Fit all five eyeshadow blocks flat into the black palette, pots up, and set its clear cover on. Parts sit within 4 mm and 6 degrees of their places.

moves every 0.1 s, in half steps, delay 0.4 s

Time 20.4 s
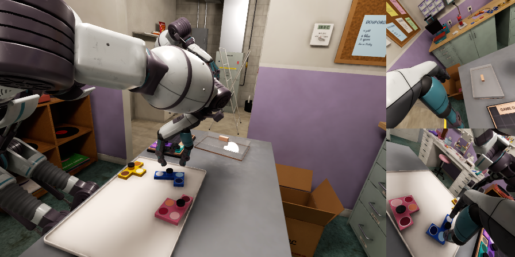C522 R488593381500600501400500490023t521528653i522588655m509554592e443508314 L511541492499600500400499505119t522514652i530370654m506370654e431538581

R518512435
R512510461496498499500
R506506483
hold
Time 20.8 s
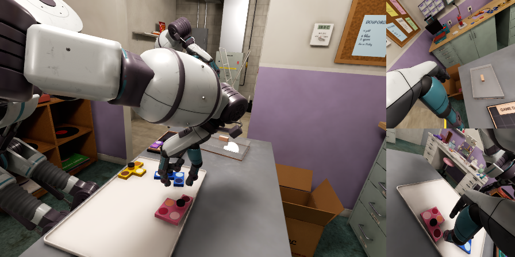C522 R494594355500600501401500489023t521528653i522588655m509554592e434511303 L511541492499600500400499505119t522514652i530370654m506370654e431538581

hold
R500500500500500500500
R500502500t500502500i500497500
R499508501t500505500i500494500
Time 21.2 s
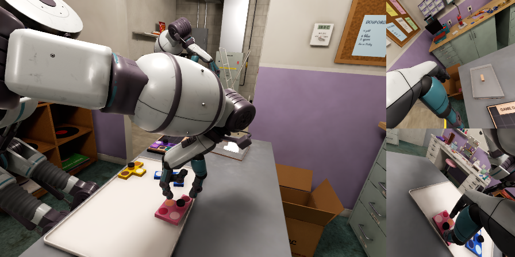C522 R496595349500600500401500488023t521528653i522588655m509554592e433512301 L511541492499600500400499505119t522514652i530370654m506370654e431538581

R497516503t500505500
R497522500t500505500i501494500
R499524499t500504500i501494500
R500520500t500504500i501494500
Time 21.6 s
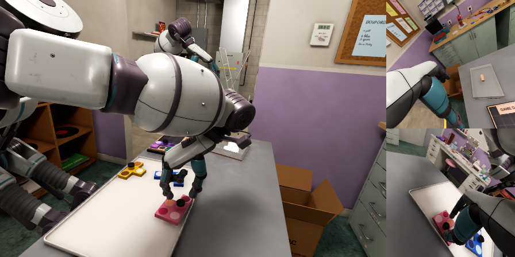C522 R496595349500600500401500488021t521529653i522587655m509554592e433512301 L511541492499600500400499505119t522514652i530370654m506370654e431538581

R500514500t500504500i501494500
Rt500505500i501494500
R500502500t500502499i500497499
Rt500505498i500494498m500500498
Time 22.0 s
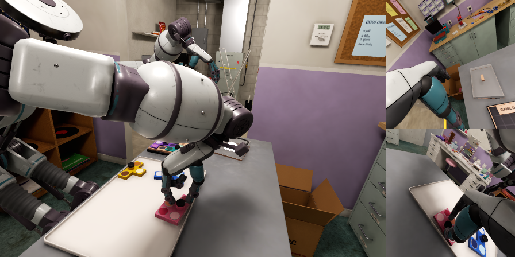C522 R495600350500600500401500488011t522535653i523579655m509554593e434514301 L511541492499600500400499505119t522514652i530370654m506370654e431538581

Rt501509497i501491496m500499496
hold
Rt501510498i501491498m500500496
Rm500500496
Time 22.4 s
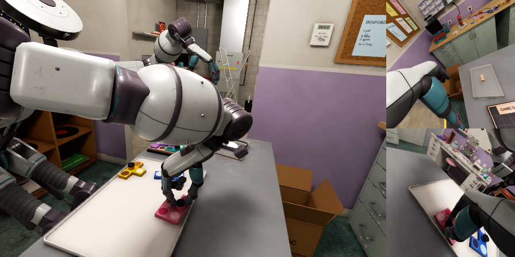C522 R495601350500600500401500488009t522536653i524576655m509554593e434515301 L511541492499600500400499505119t522514652i530370654m506370654e431538581

R500498500m500500496
R500484500m500500496
R501466501500498500500e497482503
R497450511500490500500m500500496e497468508
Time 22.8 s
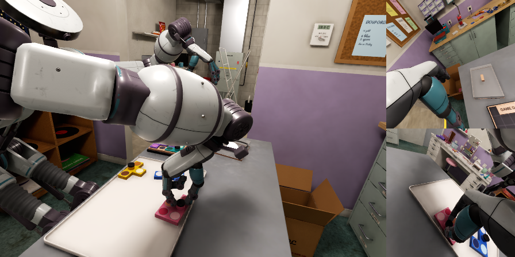C522 R495601350500600500401500488007t522537653i524576655m509554587e434515301 L511541492499600500400499505119t522514652i530370654m506370654e431538581

R494444525500480500500
R491460551500462500500
R488480573500444500500m500501498
R484496593499428501500
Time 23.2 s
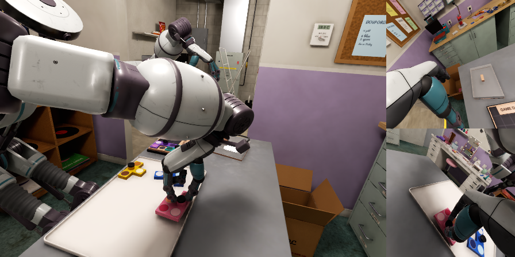C522 R496596350500600500401500487007t522537653i524576655m509554583e434514301 L511541492499600500400499505119t522514652i530370654m506370654e431538581

R481498604499418501500e540474561
R479500610500414500500e539472566
R479498610500414500500e536478563
R479498607500414500500e533480563
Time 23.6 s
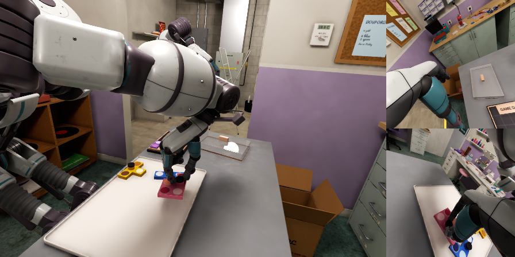C522 R493589362500600500411501455007t522537653i524576655m509554579e436508306 L511541492499600500400499504119t522514652i530370654m506370654e431538581

R480500606500414500500e529478561
R479500607501414501500e525480557
R480500609503416500500e522482557
R480500609501416499500e519482554
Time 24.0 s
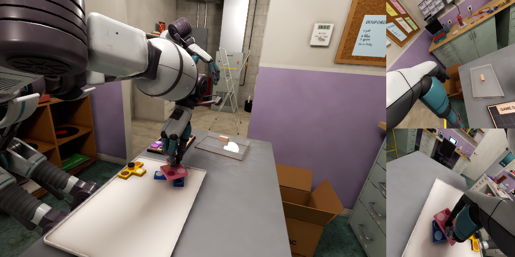C522 R489589386500600499456499410007t522537653i524576655m509555579e445503320 L511541492499600500400499504119t522514652i530370654m506370654e431538581

R480500609501414499500e516484551
R480500609503414500500e512486541
R480500606503414500500e509490536
R481500607503414500500e508492531
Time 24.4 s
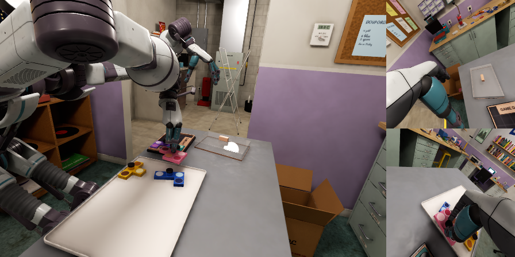C522 R485589409500600499519499402007t522537653i524576655m509555579e451499334 L511541492499600500400499505119t522514652i530370654m506370654e431538581

R480500609504414501500e507498524
R480500609504414501500e507504518
R483500606504416501500e508510514
R484502596504424501500e508512509
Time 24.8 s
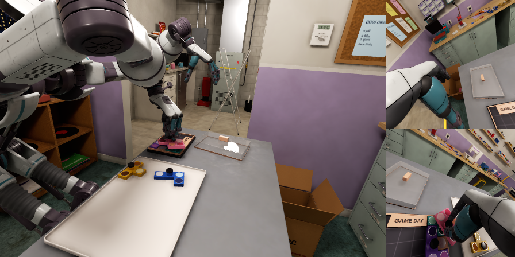C522 R480589433500600498575499434007t522537653i524576655m509555579e454496345 L511541492499600500400499505119t522514652i530370654m506370654e431538581

R486504583506434500500e508516506
R491506559506454500500
R497504534504472501500
R500504514504488501500
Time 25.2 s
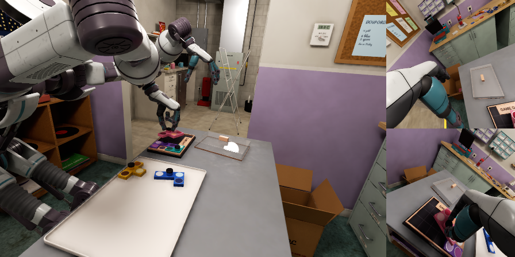C522 R476589456500600498600500491007t522537653i524576655m509555579e456495351 L511541492499600500400499505119t522514652i530370654m506370654e431538581

hold
R501500499503500500500
hold
hold
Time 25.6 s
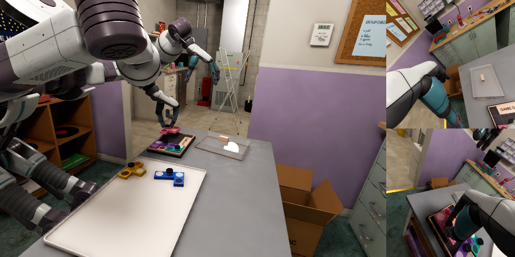C522 R474590467500600498598500522007t522537653i524576655m509555579e458498353 L511541492499600500400499505119t522514652i530370654m506370654e431538581

hold
hold
R503508500501502496500
R503518500502502493500
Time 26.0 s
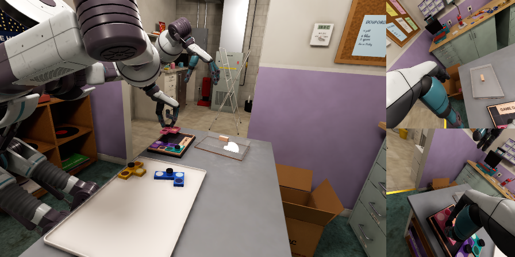C522 R474590467500600500597500522007t522537653i524576655m509555579e458498352 L511541492499600500400499505119t522514652i530370654m506370654e431538581

R500524500
R500522500
R500522500
R500522500
R499516501
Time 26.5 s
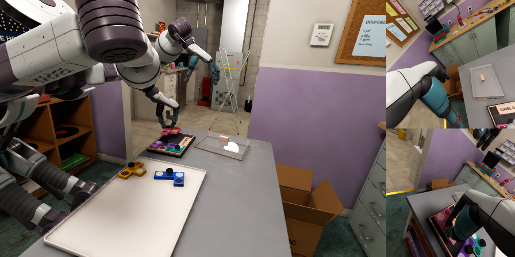C522 R475592467503600500598497521007t522537653i524576655m509555579e459500353 L511541492499600500400499505119t522514652i530370654m506370654e431538581

R497508506
R497504506
hold
R500502500
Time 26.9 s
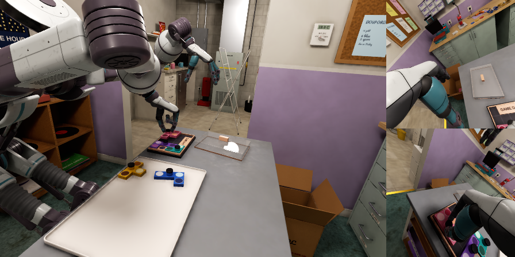C522 R475597468503600500598497521007t522537653i524576655m509555579e460503354 L511541492499600500400499505119t522514652i530370654m506370654e431538581

hold
hold
Rt501506499i501492498m500501500
R500504500t500502499i500497499
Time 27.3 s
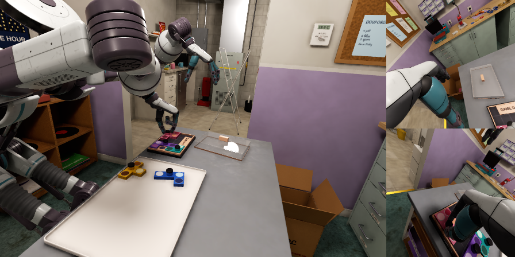C522 R474599468503600500598497521007t521537653i524576655m509555579e461504355 L511541492499600500400499505119t522514652i530370654m506370654e431538581

Rt500499500i500501500m500499500
Rm500499500
Rt500499500i500501500
R500500500i500501500
R500496500t500497500i499503500
R500492500t500494500i499508499m500500502
R500484500t501491500i499510499m500500505e494486500
R499478499500502500500t500494500m500498509e493482498
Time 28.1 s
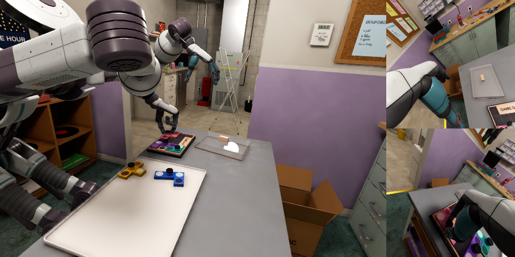C522 R474599468503600500598497521010t521535653i523578655m509555579e461504355 L511541492499600500400499505119t522514652i530370654m506370654e431538581

R496474490500510500500t500498500m500499509e492478497
R491478473500520500500m499501508
R484486446500538500500
R477494422499556501500
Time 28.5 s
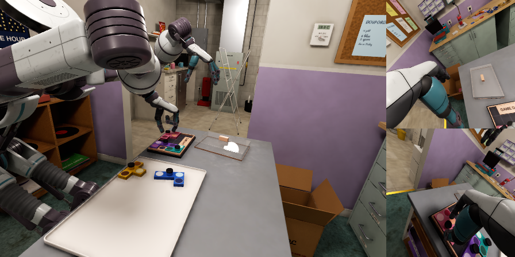C522 R474597468503600500598497521022t521528653i522587654m509554583e460503355 L511541492499600500400499505119t522514652i530370654m506370654e431538581

R469500402499570501500m500500501e492488489
R465502389499580501500e490486484
R465500383499584501500
R464498382497586503500
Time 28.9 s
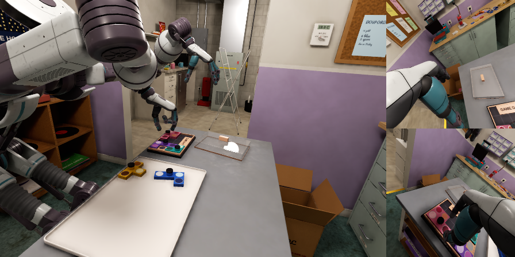C522 R472593460503600501600497500024t521527653i522589654m508554592e458499353 L511541492499600500400499505119t522514652i530370654m506370654e431538581

R464500382497586503500e486502463
R464502382497586503500
R464500382497586503500
R464500385497584503500e470510429
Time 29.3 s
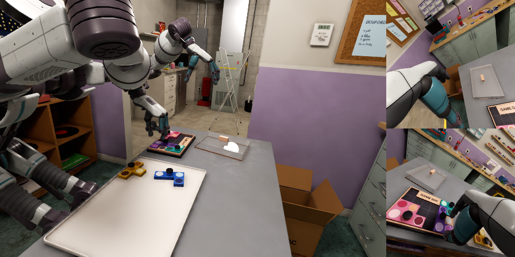C522 R464593436502600501583499445024t521527653i522589654m508554592e456497348 L511541492499600500400499505119t522514652i530370654m506370654e431538581

R468504395497576503500e466510427
R472510410497566503500e467514432
R480512436497548503500
R486512460499530501500
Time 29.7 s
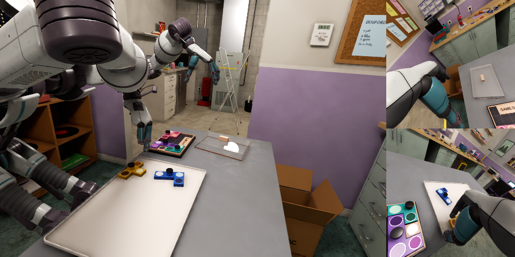C522 R456593411501600501534501406024t521527653i522589654m508554593e452500335 L511541492499600500400499505119t522514652i530370654m506370654e431538581

R493508482499514501500
hold
hold
hold
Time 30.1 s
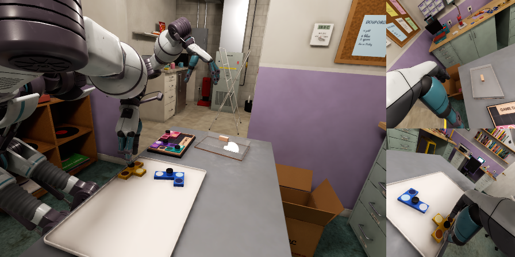C522 R450595394500600501491501400024t521527653i522589654m508554593e444503318 L511541492499600500400499505119t522514652i530370654m506370654e431538581

R501508499t500501500
R501516499t500505500i500496500
R500522500
R500524500t500504500i500496500
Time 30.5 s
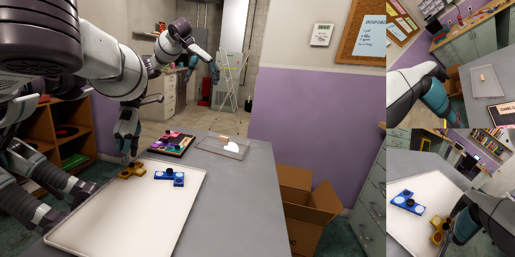C522 R450595393500600500489500401024t521527653i522589654m508554593e444503318 L511541492499600500400499505119t522514652i530370654m506370654e431538581

R500520500t500504500i500496500
R500512500i501496500
R500506500t500504500i501496500
Rt500503500i501496500
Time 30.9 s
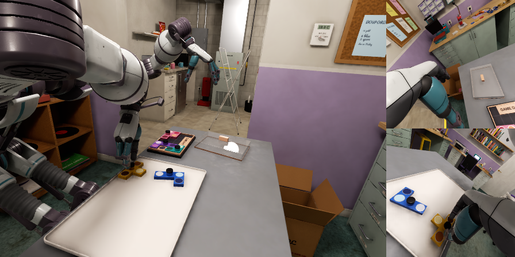C522 R450599393500600500489500401018t521532653i522586655m508554592e445505318 L511541492499600500400499505119t522514652i530370654m506370654e431538581

Rt500504500i500496500
Rt500504500i500496500
Rt500499500i499500500
Rt500502499i500497499
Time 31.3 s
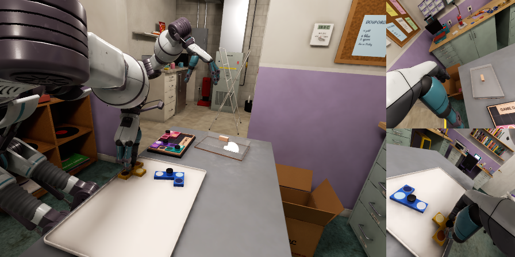C522 R450601393500600500489500401011t522536653i524581655m508554593e446507319 L511541492499600500400499505119t522514652i530370654m506370654e431538581

Rt500506498i501494498m500500497
Rt500509498i501492498m500499496
Rt501508498m500500496
R500498500t501508498m500500496
R500484500i501492498m500500496e494484500
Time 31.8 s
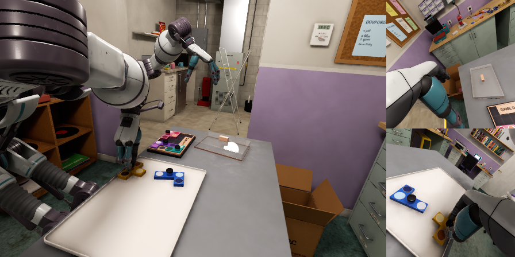C522 R450601393500600500489500401008t522537653i523579655m508554592e446507319 L511541492499600500400499505119t522514652i530370654m506370654e431538581

R500466503m500500496e490472501
R505450511500492500500m500500496
R512446524500480500500
R523460547500460500500m500500496
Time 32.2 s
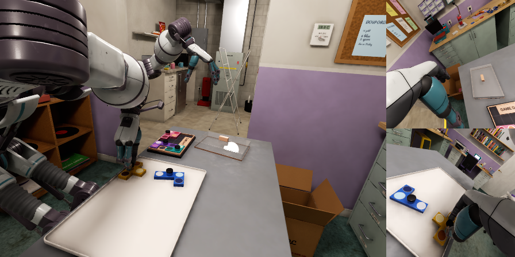C522 R450601393500600500489500401007t521539653i523578654m509554587e446507319 L511541492499600500400499505119t522514652i530370654m506370654e431538581

R533480571500442500500e525478554
R542494590501426499500e530488566
R548500601500416497500m500502498e530492563
R549502605501412499500e525496551
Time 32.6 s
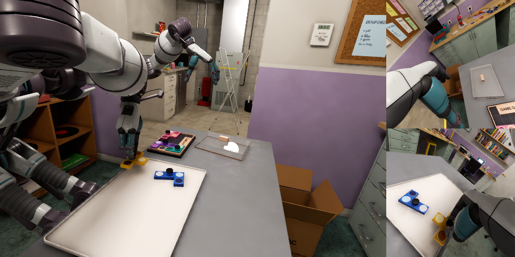C522 R452590396500600500500500400007t521539653i523578654m509554582e444501320 L511541492499600500400499505119t522514652i530370654m506370654e431538581

R549502605504412499500e516502537
R549500605506412497500e511504520
R548500604506412497500e507508513
R545502595504420499500e507512504
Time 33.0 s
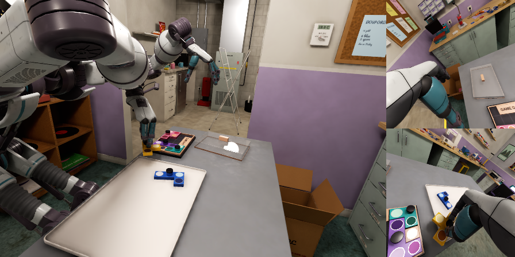C522 R461589416500600499553499415007t521539653i523578654m509555579e450498333 L511541492499600500400499504119t522514652i530370654m506370654e431538581

R538504580504432499500e506518497
R529504556506450497500e503518492
R516506534506468497500e502514490
R508504517504486499500
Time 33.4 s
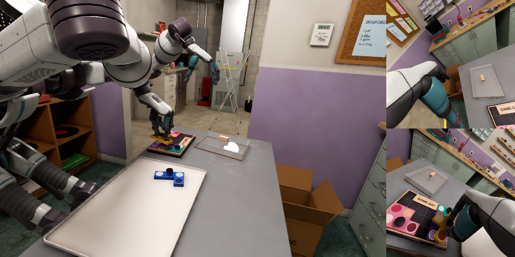C522 R472589438500600500593500464008t521539653i523578654m509556578e453498340 L511541492499600501400499505119t522514652i530370654m506370654e431538581

R503502506503496500500
hold
hold
hold
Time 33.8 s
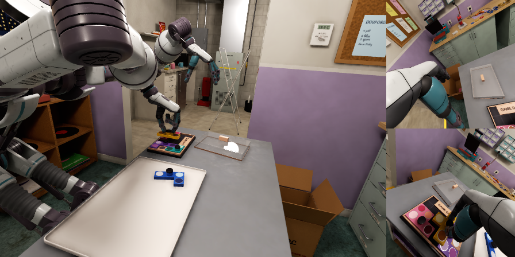C522 R477590449500600501600500495008t521539653i523578654m509556578e455500340 L511541492499600500400499505119t522514652i530370654m506370654e431538581

hold
hold
R499510499500506497500
R497520500499510493500
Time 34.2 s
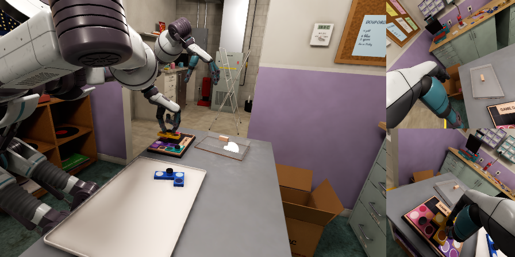C522 R477590450500600502600500496008t521539653i523578654m509556578e455501340 L511541492499600500400499505119t522514652i530370654m506370654e431538581

R497526503
R499524501
R500520500
R499514499
R500512500
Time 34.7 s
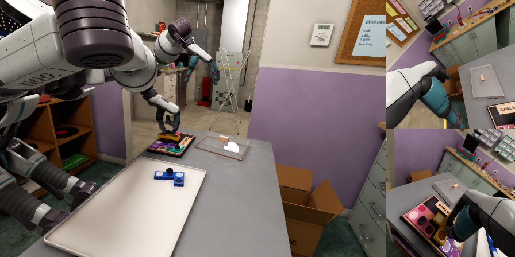C522 R477592449503600502600498492008t521539653i523578654m509556578e456502341 L511541492499600500400499505119t522514652i530370654m506370654e431538581

R500512500
R499508499
R497504497
R499504499
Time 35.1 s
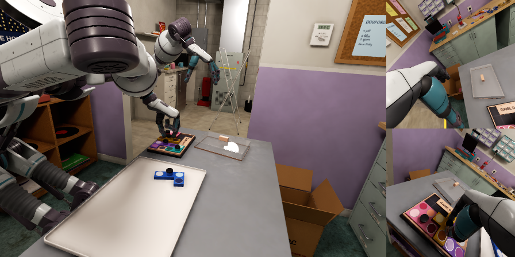C522 R477597449503600501600497492008t521539653i523578654m509556578e457505343 L511541492499600500400499505119t522514652i530370654m506370654e431538581

hold
R500502500
hold
hold
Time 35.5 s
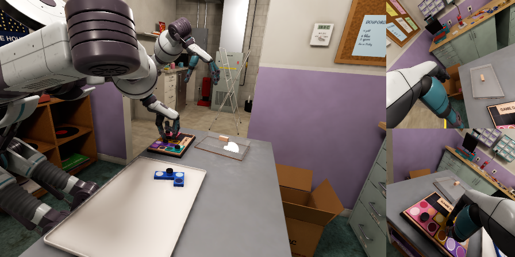C522 R477598449503600501600497492008t521539653i523578654m509556578e458506343 L511541492499600500400499505119t522514652i530370654m506370654e431538581

R500502500t501504499i501496499
Rt500499500i500499500
Ri500501500
hold
Rt500499500i500501500
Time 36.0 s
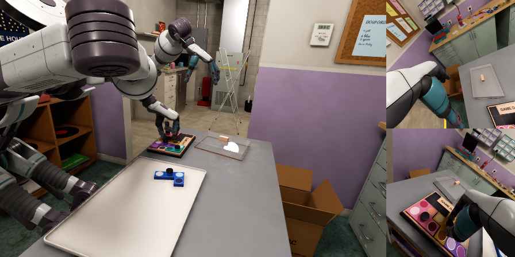C522 R477599449503600501600497492008t521538653i524578654m509556578e458506343 L511541492499600500400499505119t522514652i530370654m506370654e431538581

Ri500501500
R500498500t500494500i499505500m500500501
R500492500t501492500i499508500m500499506
R500484500t500493500m500500507
R499476499500502500500m500500507
R500474489500506500500m500500507
R505474473500514500500m500500503e486478486
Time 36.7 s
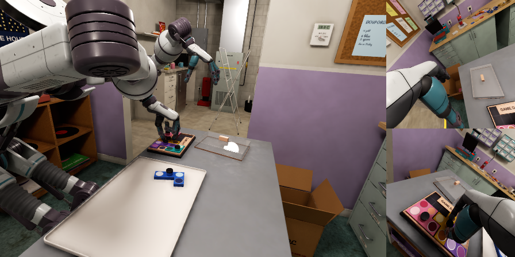C522 R477599449503600501600497492015t521534653i523583655m509556579e458506343 L511541492499600500400499505119t522514652i530370654m506370654e431538581

R506484446499530501500m500500503e485482479
R511494422499544501500m500500502e485494470
R514500403499554501500e482500459
R516500390499562501500m500500502e480504450
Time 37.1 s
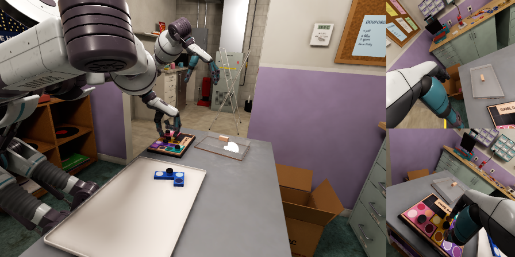C522 R477594448503600501599497488022t521528653i522588655m509555589e456504342 L511541492499600500400499505119t522514652i530370654m506370654e431538581

R515500383499564501500m500499502e475506449
R516500381499566501500e473504446
R515500383497566503500
R514502386497564503500
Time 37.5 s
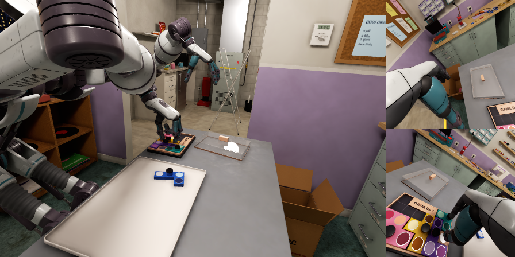C522 R479593430502600501590498456023t521528653i522588655m509555591e453502335 L511541492499600500400499505119t522514652i530370654m506370654e431538581

R514506394499558501500
R513510410499550501500e475512457
R509512435499536501500
R506510460499524501500
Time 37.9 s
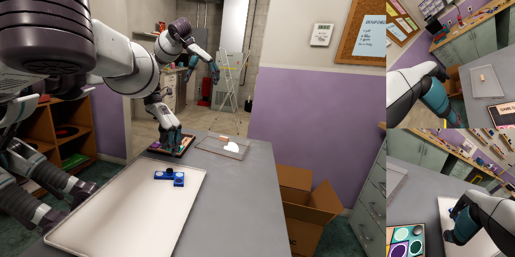C522 R482593405501600500559500419022t521528653i522588655m509554593e447503322 L511541492500600500400500505119t522514652i530370654m506370654e431538581

R503508483
hold
R500500500
hold
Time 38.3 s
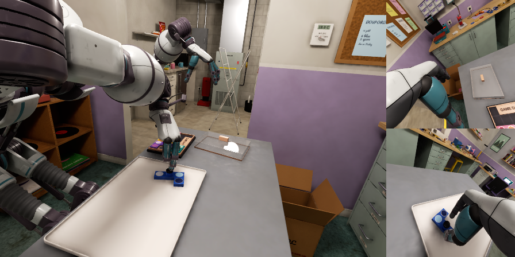C522 R484595388500600501530501405022t521528653i522588655m509554593e441507312 L511541492499600500400499505119t522514652i530370654m506370654e431538581

R500500500t500501500i500498500
R500508500t500504500i500495500
R501516501
R501522501t500503500i500495500
R500524500t500503500i500495500
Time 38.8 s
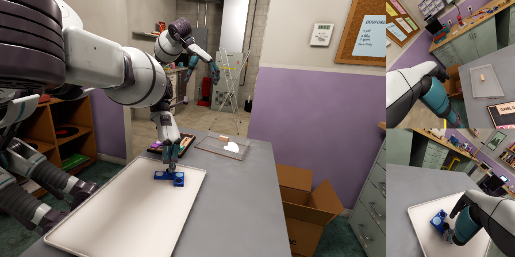C522 R484595386500600500527500404022t521528653i522588655m509554593e441508311 L511541492499600500400499505119t522514652i530370654m506370654e431538581

R500520500i501495500
R500512500t500503500i501495500
R500506500t500503500i501495500
Rt500503500i500495500
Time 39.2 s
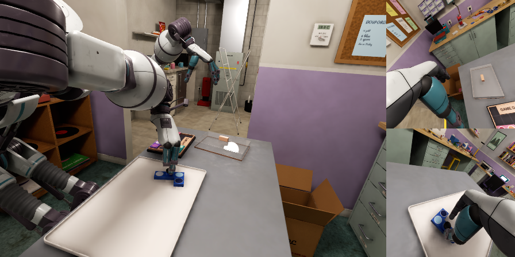C522 R484598387500600500527500404016t521532653i523583655m509554593e442509312 L511541492499600500400499505119t522514652i530370654m506370654e431538581

Rt500499500i500499500
Rt500503499i500496498m500500499
Rt501507498i501493497m500499496
Rt501509498i501492498
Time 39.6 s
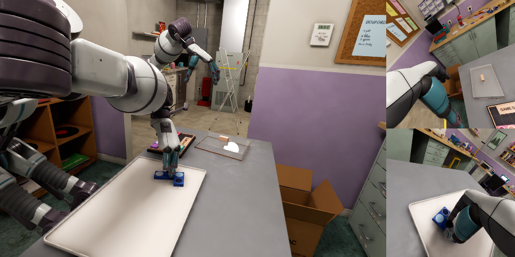C522 R484601386500600500527500404010t521535653i524577655m509554593e442511312 L511541492499600500400499505119t522514652i530370654m506370654e431538581

Rm500500496
R500496500m500500496
R500482500m500500496
R500466503m500500496
R501452513500496500500t500509498i501492497m500500496e494468508
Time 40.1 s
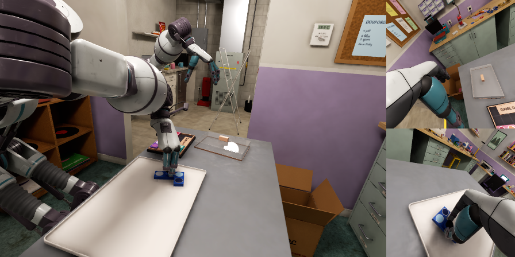C522 R484601386500600500527500404008t521535653i524575654m509554590e442511312 L511541492499600500400499505119t522514652i530370654m506370654e431538581

R501446527500488500500
R505460554500474500500t501509498m500500496
R507480579500462500500
R508496601500454500500e534486559
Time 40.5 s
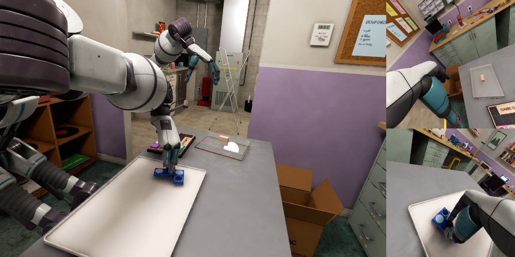C522 R484598387500600500527500404008t521536653i524575655m509554585e442509312 L511541492499600500400499505119t522514652i530370654m506370654e431538581

R508500612501448499500i501492498m500502499e534486564
R507500619501444499500e534490564
R507498619501442499500e532494564
R510500619503444500500e529498558
